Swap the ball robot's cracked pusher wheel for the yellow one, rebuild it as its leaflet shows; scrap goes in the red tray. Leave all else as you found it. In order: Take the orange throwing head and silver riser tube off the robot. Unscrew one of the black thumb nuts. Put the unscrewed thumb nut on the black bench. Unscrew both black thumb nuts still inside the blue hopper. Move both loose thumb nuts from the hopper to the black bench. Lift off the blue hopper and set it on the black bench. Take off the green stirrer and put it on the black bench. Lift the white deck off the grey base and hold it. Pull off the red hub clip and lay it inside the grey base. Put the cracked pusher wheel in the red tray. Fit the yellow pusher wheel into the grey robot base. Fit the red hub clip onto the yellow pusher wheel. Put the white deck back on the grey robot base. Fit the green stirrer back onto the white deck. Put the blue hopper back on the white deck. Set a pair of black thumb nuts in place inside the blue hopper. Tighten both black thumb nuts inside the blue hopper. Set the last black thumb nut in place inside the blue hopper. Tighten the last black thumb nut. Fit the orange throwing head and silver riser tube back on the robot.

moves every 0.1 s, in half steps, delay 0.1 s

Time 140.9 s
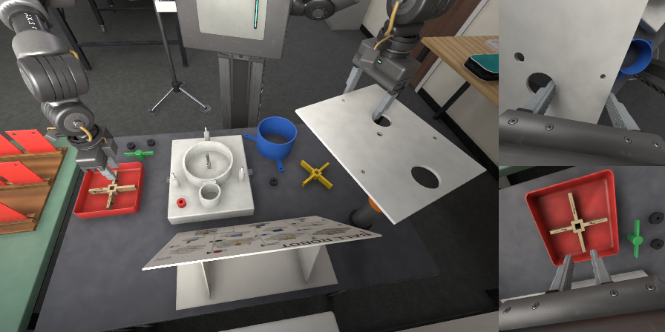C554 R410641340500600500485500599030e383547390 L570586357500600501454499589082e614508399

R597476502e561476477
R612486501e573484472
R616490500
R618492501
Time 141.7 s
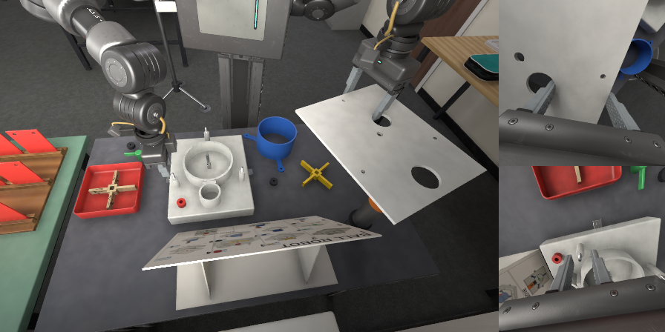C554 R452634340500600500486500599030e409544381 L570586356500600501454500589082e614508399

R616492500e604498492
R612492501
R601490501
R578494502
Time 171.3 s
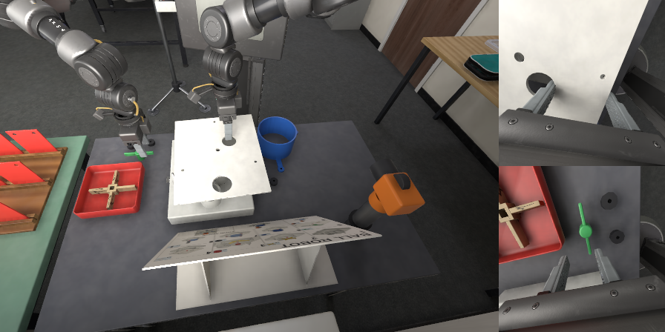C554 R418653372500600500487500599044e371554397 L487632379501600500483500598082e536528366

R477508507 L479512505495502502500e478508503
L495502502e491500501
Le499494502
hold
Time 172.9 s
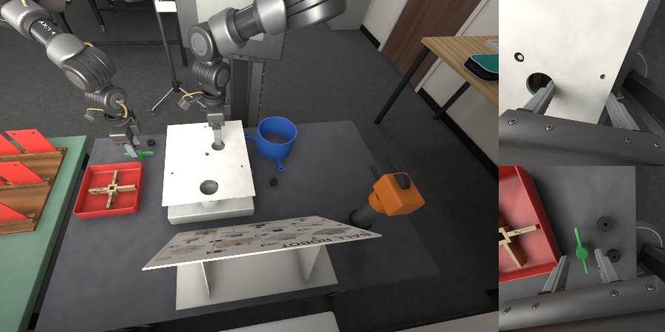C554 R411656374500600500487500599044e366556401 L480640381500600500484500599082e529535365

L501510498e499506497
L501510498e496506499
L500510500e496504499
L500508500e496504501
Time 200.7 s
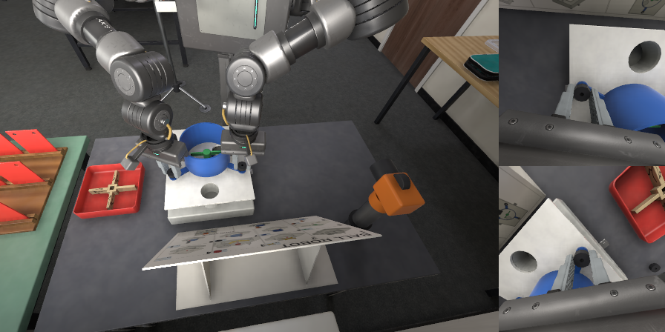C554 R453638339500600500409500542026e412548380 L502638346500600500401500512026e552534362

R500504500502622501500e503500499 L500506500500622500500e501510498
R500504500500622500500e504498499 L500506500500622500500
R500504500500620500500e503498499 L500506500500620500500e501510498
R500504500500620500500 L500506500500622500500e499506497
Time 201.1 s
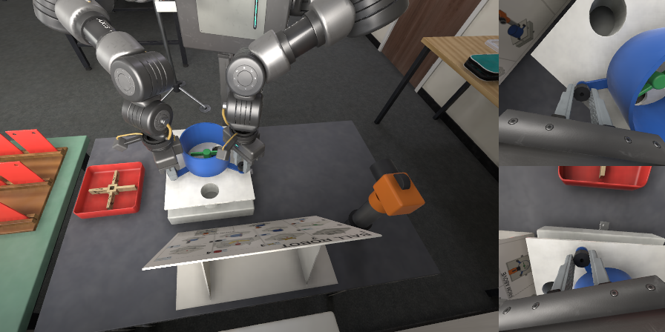C554 R453638339500600500465500594026e412548380 L502638346500600500438500578026e551533362

R500504500502620501500e503504499 L500506500500622500500
R500504500501622498500e500504500 L500506500500622500500e499506497
R500504500500620500500e502498501 L500506500500622500500
R500504500500622500500e502498501 L500506500500622500500e501510496
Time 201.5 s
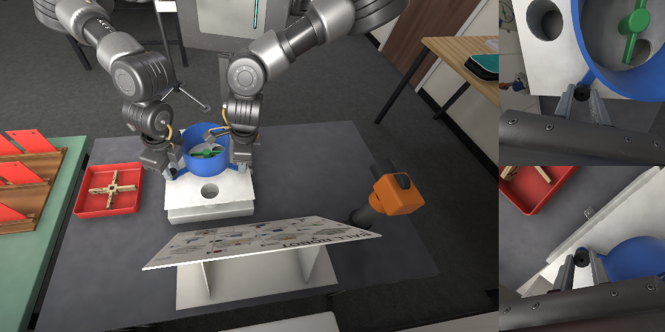C554 R453638339500600500541500591026e412548380 L502638346500600500512500599026e551533362

R500504500502622501500e504500499 L500506500500622500500
R500504500501622498500 L500504500500622500500
R500504500501622498500e501508498 L500504500500622500500
R500504500501614498500 L500504500500616500500
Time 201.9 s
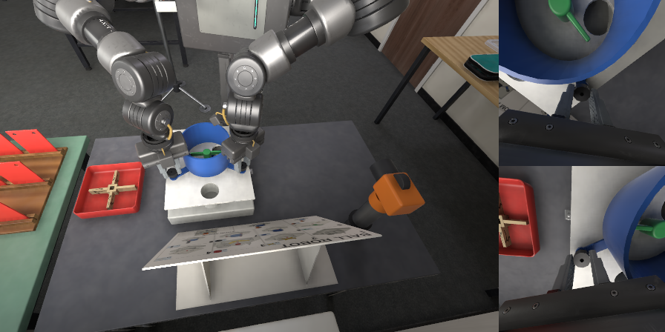C554 R453638339500600500594500535026e412548380 L502638346499600500578500562026e551532362

R500504500500578500500 L500502500500580500500
R501504498500536500500
hold
hold
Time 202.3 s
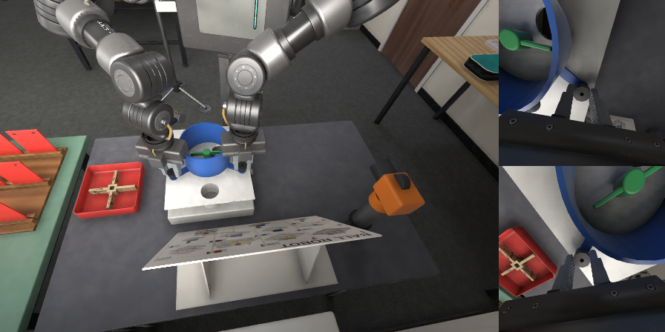C554 R453638339500600500598500482026e412550380 L502638346500600500599500513026e549530363

R500500500
hold
hold
hold
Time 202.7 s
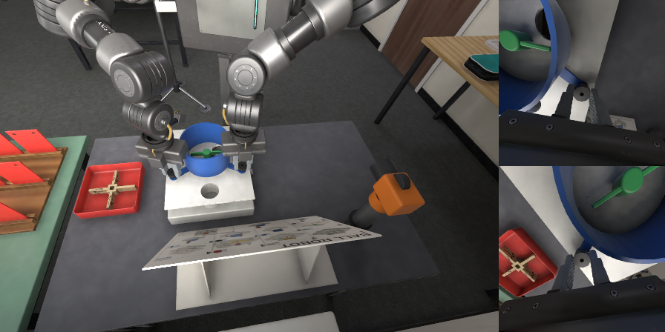C554 R453638339500600500598500482026e412550380 L502638346499600500599501513026e549530363

R500502500500494500514 L500502500499496497514
R500502500501482498500 L500502500499482497500
R500504500501444498500 L500502500499444497500
R500502500501406498500 L500502500500406500500
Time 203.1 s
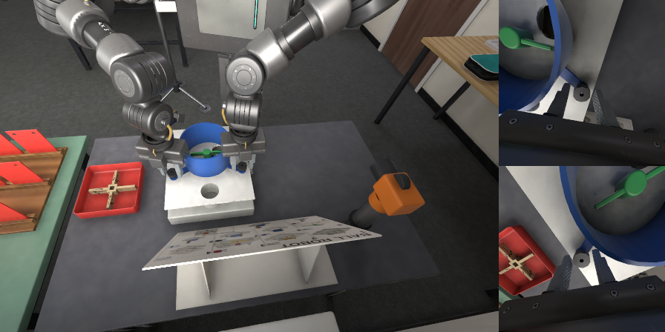C554 R453638339500600500599500489040e412550380 L502638346500600500598500520040e548530363

R500500500500382500500e512474502 L500500500500382500500
R500498500500376500500 L502500501500376500500
R500498500498374499500 L500500500500372500500
R500500500498376499500e516468503 L500500500497374501500
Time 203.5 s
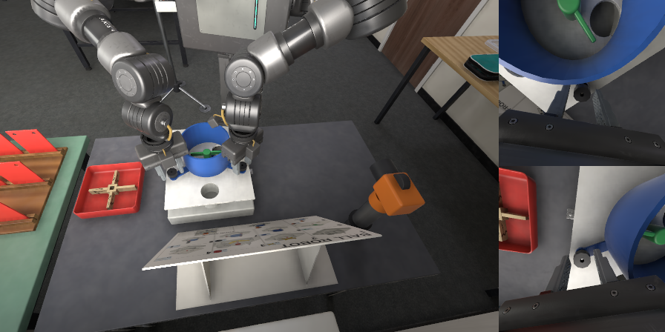C554 R453638339500600501580499560040e413546380 L502638346501600500558500582040e551534361

R500500500500374500500 L500500500498374499500
R500500500500374500500 L500500500500374500500
R502500501500376500500 L500500500500374500500e510520495
R500500500498374499500e504492501 L500500500499372502500
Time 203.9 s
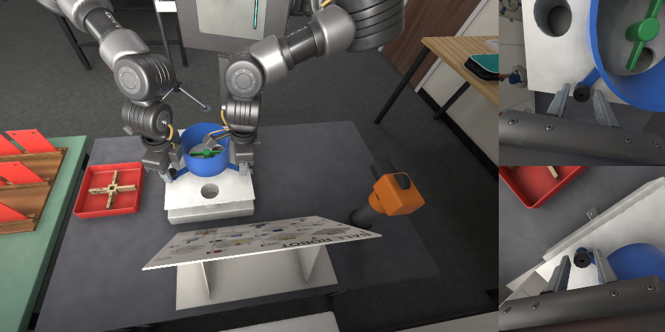C554 R453638339500600501511499599040e416540381 L502638346500600500479500598040e554539360

R500500500498374499500 L500500500498372499500
R497498501500374500500e494504500 L500500500498374499500
R500500500500374500500e498504499 L499500502500374500500
R500500500500374500500e496506499 L500500500500374500500e507512498
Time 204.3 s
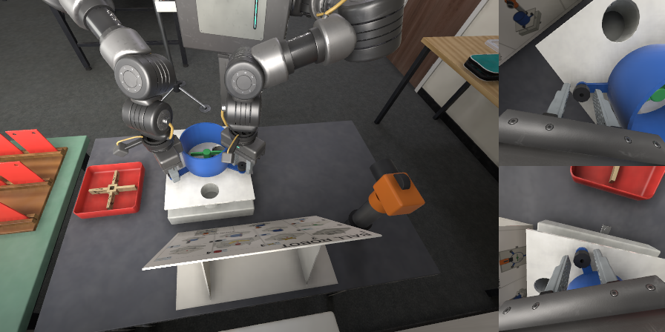C554 R453638339500600500434500575040e417538382 L502638346501600500414501551040e556543359

R500500500498374499500e498500499 L500500500500372500500e500502500
R500500500500374500500e502498501 L500500500498374499500
R499498502500374500500e500498500 L499498502498374499500e499496502
R500500500500376500500e500500500 L499500502500374500500e500498500
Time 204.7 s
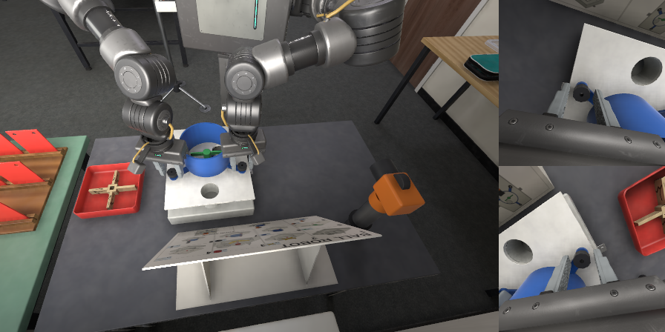C554 R453638339500600500400500503040e417539381 L502638346501600500404500471040e556545359

R500500500498374499500e497500501 L500500500499374502500e500498500
R500500500501374498500e500498500 L500500500499374502500e499496502
R500500500500374500500e500500500 L500500500500372500500
R502498501500374500500e498502499 L500498500500372500500e498500499
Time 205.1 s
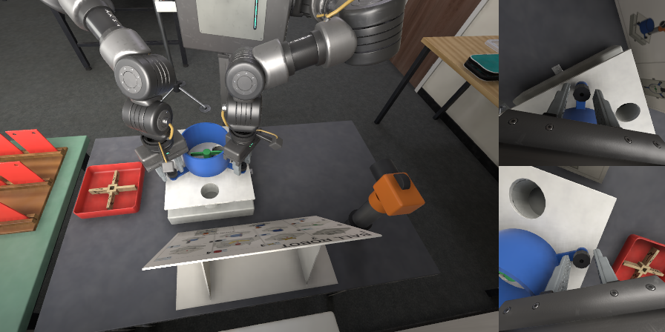C554 R453638339500600501430501429040e417539381 L502638346500600500456500410040e556545359

R502500501498374499500 L499502502500372500500e498504499
R500500500500374500500e500498500 L500500500500374500500e499500502
R500500500500374500500e498502499 L500500500500374500500e499496502
R499500502500376500500 L500498500500374500500
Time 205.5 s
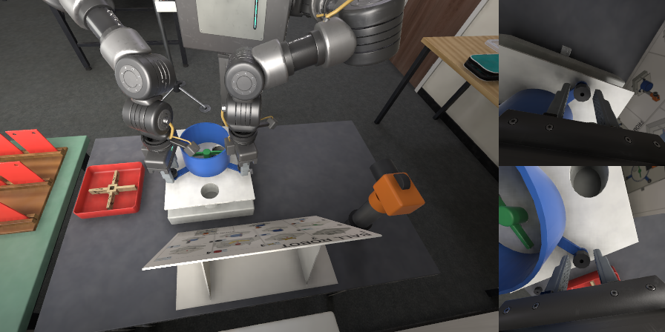C554 R453638339500600500494500400040e417538382 L502638346500600500528500404040e556545359

R500500500500374500500 L500500500498372499500e505512498
R500500500500382500500 L500500500500382500500
R500500500500420500500 L502500501500420500500
R500498500500464500500 L502500501500464500500
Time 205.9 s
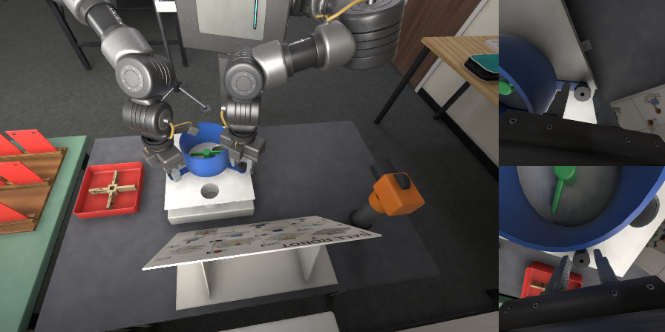C554 R453639339500600500574500433040e419536382 L502638346500600500592500461040e557547358

hold
hold
hold
R499500502500506500460 L500500500499506502460
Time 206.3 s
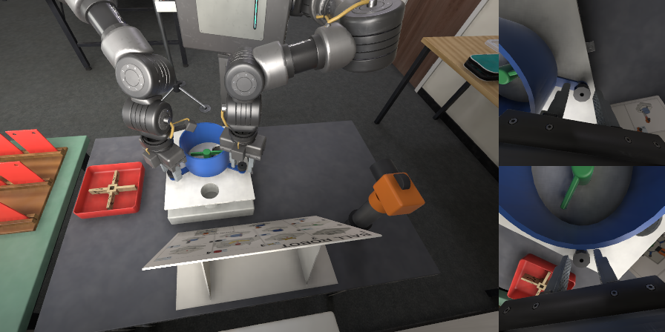C554 R453638339500600500579500439040e420535382 L502638346501600500595499469040e557548358

R499498502500518500500 L500498500499518502500
R499498502500554500500 L500498500499556502500e501486503
R500500500500594500500 L500498500500594500500
R500500500500618500500 L500498500500620500500
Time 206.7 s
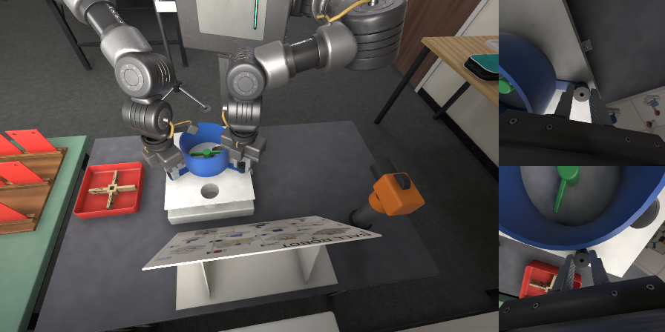C554 R453638339500600500564500423025e419536382 L502638346500600500586500449026e557547358

R500500500500626500500 L500498500500626500500e490474505
R500500500500626500500 L500498500500628500500
R500500500500626500500 L500498500500628500500
R500500500500624500500 L500498500500628500500e489472507
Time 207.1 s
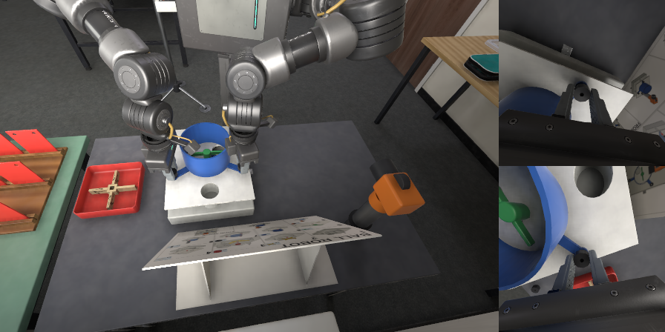C554 R453638339500600500489500401025e415541381 L502638346500600500522500402026e556543359

R500500500500624500500 L500498500500628500500
R500500500500624500500 L500498500498626499500
R500500500500624500500e490520499 L500498500498624499500
R500500500500624500500e496512499 L500500500498626499500
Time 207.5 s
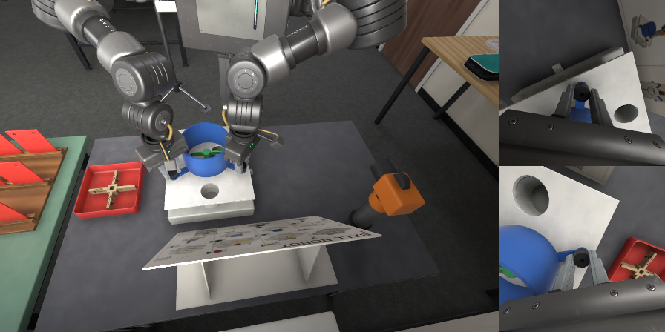C554 R453638339500600500420500440025e413547380 L502638346499600500442500418026e554538360

R500500500500624500500e500500500 L500500500498626499500
R500500500500624500500e500500500 L500500500498628499500
R500500500500624500500e500498500 L500500500500626500500e494490504
R500500500501626498500e500498500 L500500500500626500500e503502499
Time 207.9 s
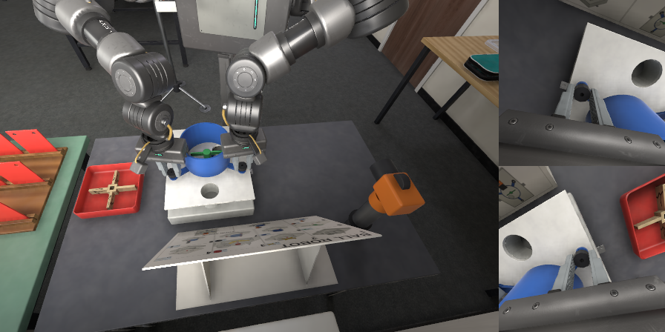C554 R453638339500600500401500516025e413548380 L502638346500600500401500487026e551534362

R500500500500626500500e498500499 L500500500500626500500e507506498
R500500500500624500500e500498500 L500500500498628499500
R500500500500624500500e498502499 L500500500498628499500e502500501
R500500500500624500500e497498501 L500500500500626500500
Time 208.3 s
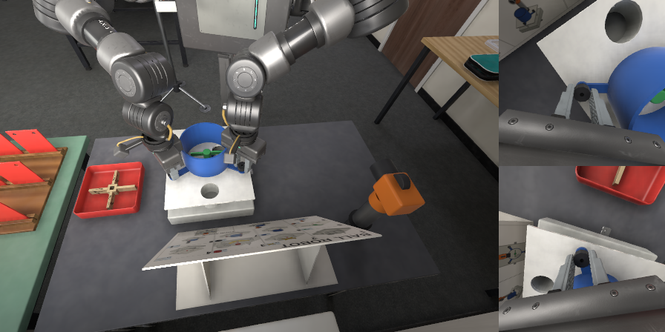C554 R453638339500600500445500583025e412548380 L502638346500600500423500564026e551534362

R500500500500626500500e497498501 L500500500500626500500e505508498
R500500500500626500500e500500500 L500500500498626499500
R500500500500624500500e498502499 L498500499500626500500e505506498
R500500500500624500500e496504501 L500500500500626500500
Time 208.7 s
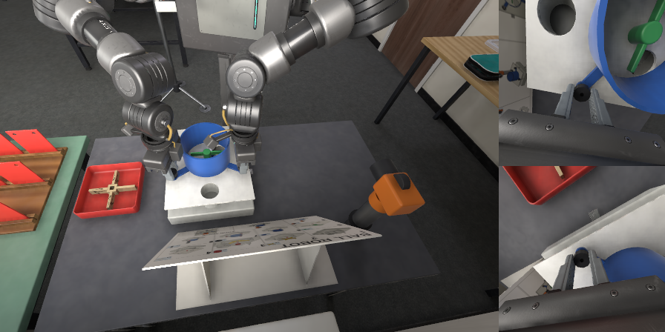C554 R453638339500600500523500597025e413548380 L502638346500600500495500600026e551534362

R500502500500626500500e500500500 L498500499500628500500e503502499
R500502500500624500500e498500499 L500500500498628499500e499498502
R500502500500624500500e500500500 L500500500500626500500
R500502500500626500500 L500500500500626500500
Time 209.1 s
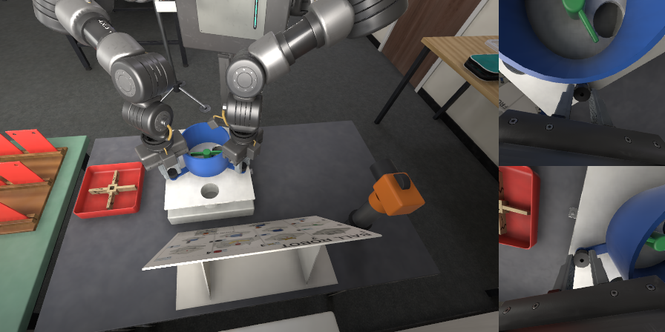C554 R453638339500600500586500550025e413548380 L502638346500600500570500571026e551534362

R500502500500618500500 L500500500500620500500
R500502500500580500500 L500500500500582500500
R500502500500536500500 L500500500500538500500
R500500500500508500500
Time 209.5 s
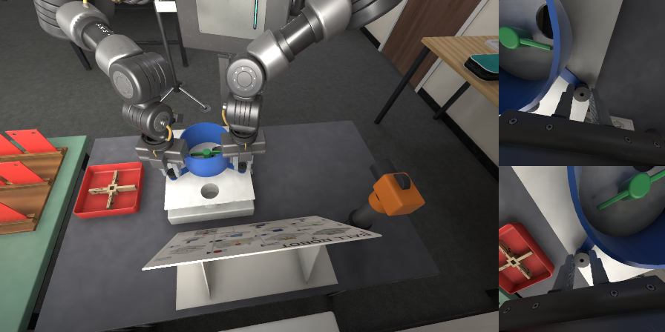C554 R453638339500600500599500488025e412551380 L502638346500600500599500514026e549531363

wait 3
R500502500
Re502494501
hold
hold
